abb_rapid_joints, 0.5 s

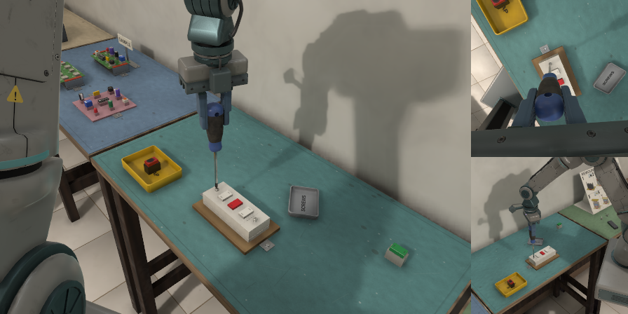R joints -13 26 -13 109 7 46 133, 535 21 220, 0 0 -100, 68 -74 1, 31. Torso joints 600. Base. Camera -13 -214 589, 75 26 -61, 34 -94 2
MoveAbsJ [-13.1,25.6,-13.1,108.8,7.5,46.2,133.5], vmax, fine, tool0;
g_MoveTo 30.9;
Set_torso [599.9];
Set_base [0.0,0.0,0.0];

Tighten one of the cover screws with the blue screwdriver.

MoveAbsJ [-2.0,24.6,0.4,108.9,-0.2,46.0,78.0], vmax, fine, tool0;
g_MoveTo 21.7;
